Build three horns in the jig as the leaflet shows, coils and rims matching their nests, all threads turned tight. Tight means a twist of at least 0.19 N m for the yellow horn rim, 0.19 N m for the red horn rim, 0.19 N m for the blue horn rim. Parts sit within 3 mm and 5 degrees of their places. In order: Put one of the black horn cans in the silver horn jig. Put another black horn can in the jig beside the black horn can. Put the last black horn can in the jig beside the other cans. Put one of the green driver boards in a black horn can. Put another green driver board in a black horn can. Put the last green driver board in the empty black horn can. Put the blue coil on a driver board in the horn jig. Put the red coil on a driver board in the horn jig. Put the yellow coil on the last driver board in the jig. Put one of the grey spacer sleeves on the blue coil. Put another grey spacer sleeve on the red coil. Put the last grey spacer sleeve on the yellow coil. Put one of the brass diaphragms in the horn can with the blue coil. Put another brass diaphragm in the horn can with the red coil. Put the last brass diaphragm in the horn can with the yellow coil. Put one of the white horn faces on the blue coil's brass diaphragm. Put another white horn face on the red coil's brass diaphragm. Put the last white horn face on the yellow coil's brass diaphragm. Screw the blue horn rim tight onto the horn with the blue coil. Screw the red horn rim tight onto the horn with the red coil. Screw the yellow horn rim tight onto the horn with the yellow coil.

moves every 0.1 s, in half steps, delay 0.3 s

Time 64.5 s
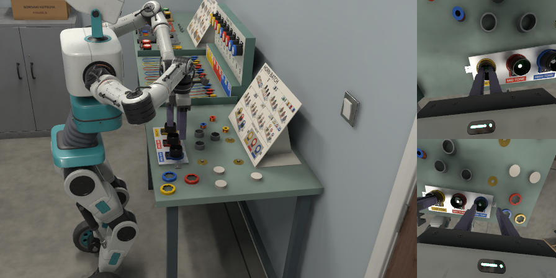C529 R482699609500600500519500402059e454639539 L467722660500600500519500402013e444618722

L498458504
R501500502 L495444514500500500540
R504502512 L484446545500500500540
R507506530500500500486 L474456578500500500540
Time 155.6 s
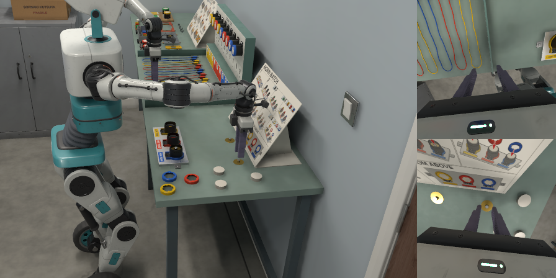C529 R538721612500600500519500402032e480639567 L444700729500600500520500402060e394612782

R500520500
R500512500
R500506500
hold
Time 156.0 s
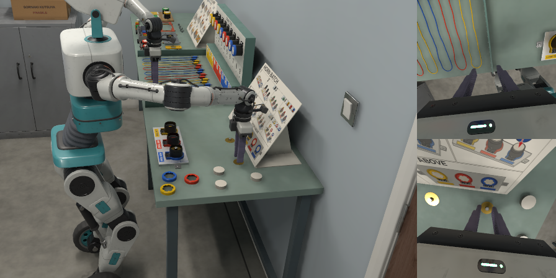C529 R538727612500600500519500402032e481641567 L444700729500600500520500402060e394612782

hold
R500500500500498500468
hold
hold
hold
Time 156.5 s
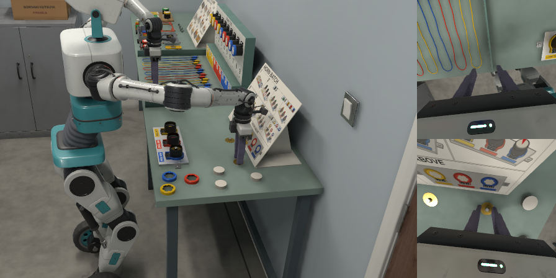C529 R538728612500600500519500402032e481642567 L444700729500600500520500402060e394612782

hold
hold
R500496500
R500484500
